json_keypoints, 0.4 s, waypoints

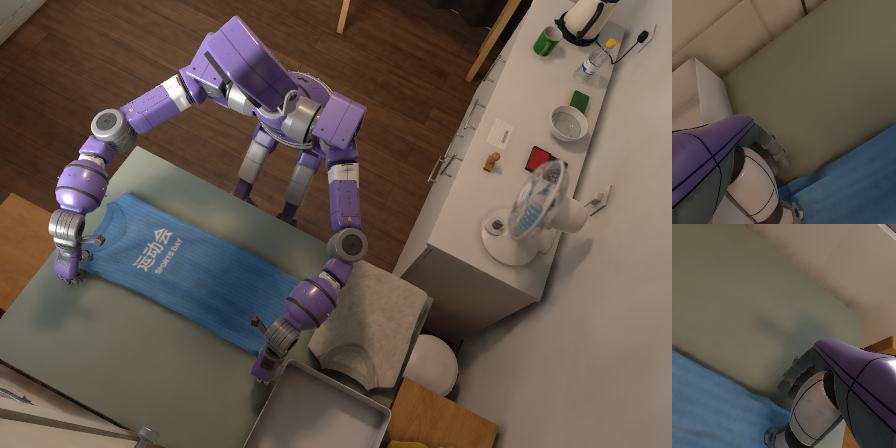R 652 -295 838, -32 0 -95, 95 0 -32, 42, tips 15 18 125, 21 75 125, 4 75 125, -13 76 122. L 656 291 836, -32 -1 -95, -95 0 32, 42, tips 15 -19 124, 21 -75 126, 4 -76 125, -13 -76 122. Base. Camera 916 343 2426, -42 -3 -91, -41 90 16
{"right": {"points": [690.3, -294.6, 951.5, 623.1, -294.7, 847.4, 681.8, -294.7, 827.9], "thumb": [14.9, 18.4, 124.6], "index": [21.1, 75.1, 125.3], "middle": [4.0, 75.3, 125.3], "ring": [-12.6, 75.7, 121.7]}, "left": {"points": [694.6, 291.4, 950.1, 627.0, 290.7, 846.3, 685.6, 290.6, 826.5], "thumb": [14.7, -18.5, 124.5], "index": [21.5, -75.3, 125.7], "middle": [3.5, -75.5, 125.4], "ring": [-12.9, -75.7, 121.8]}, "base": [0.0, 0.0, 0.000]}

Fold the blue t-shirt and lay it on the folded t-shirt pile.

{"right": {"points": [681.4, -296.0, 980.7, 618.1, -296.0, 872.6, 687.8, -296.1, 855.6], "thumb": [14.8, 12.1, 124.6], "index": [21.1, 81.8, 125.3], "middle": [3.9, 82.0, 125.3], "ring": [-12.7, 82.5, 121.6]}, "left": {"points": [684.9, 289.9, 978.5, 620.9, 289.7, 870.9, 690.5, 289.7, 853.4], "thumb": [14.7, -12.0, 124.5], "index": [21.5, -82.1, 125.7], "middle": [3.5, -82.2, 125.4], "ring": [-12.9, -82.4, 121.8]}, "base": [-0.1, 0.0, 0.000]}
